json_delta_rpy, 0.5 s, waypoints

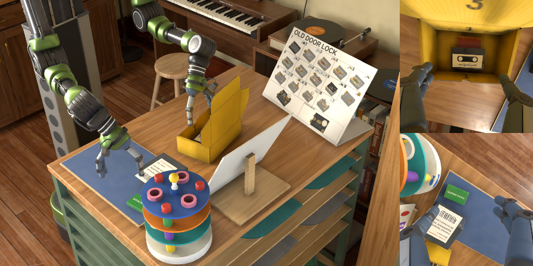R 638 -374 144, 13 -7 -99, -85 -52 -7, 101, tips 0 -60 146, 12 59 147, -12 58 147. L 607 41 117, 16 1 -99, 9 -100 0, 123, tips 0 70 145, 12 -69 147, -12 -69 147. Base. Camera 1597 -1097 1160, -53 60 -60, 77 64 -4

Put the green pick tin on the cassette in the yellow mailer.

{"right": {"position": {"x": 27.1, "y": 20.1, "z": -33.6}, "rotation": {"roll": -2.7, "pitch": 2.6, "yaw": -23.9}, "grip": 0.81, "thumb": {"thumb_x": 0.0, "thumb_y": 0.4, "thumb_z": -0.1}, "index": {"index_x": 0.0, "index_y": -0.1, "index_z": -0.1}, "middle": {"middle_x": 0.0, "middle_y": 0.4, "middle_z": -0.1}}, "left": {"position": {"x": -17.6, "y": 78.8, "z": 43.2}, "rotation": {"roll": 7.8, "pitch": -24.0, "yaw": -26.9}, "thumb": {"thumb_x": 0.0, "thumb_y": 0.3, "thumb_z": 0.1}, "index": {"index_x": 0.0, "index_y": 0.1, "index_z": 0.1}, "middle": {"middle_x": 0.0, "middle_y": -0.2, "middle_z": -0.1}}, "base": {"forward": 0.0, "left": -0.1, "turn_left": 0.0}}
